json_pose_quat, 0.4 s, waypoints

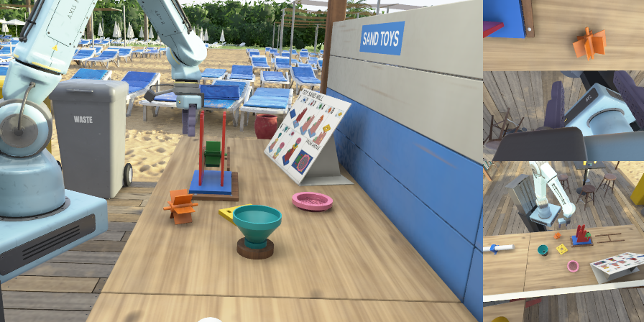R 406 -168 211, -11 -8 -99, -70 -70 13, 57. Base. Camera -527 -778 439, 87 42 -27, 44 -89 4
{"arm": {"position": [0.406, -0.168, 0.211], "rotation": [0.057, 0.921, -0.383, -0.034], "gripper": 0.057}, "base": [0.000, 0.000, 0.000]}

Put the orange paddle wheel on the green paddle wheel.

{"arm": {"position": [0.338, -0.191, 0.111], "rotation": [-0.001, 0.948, -0.319, 0.002]}}
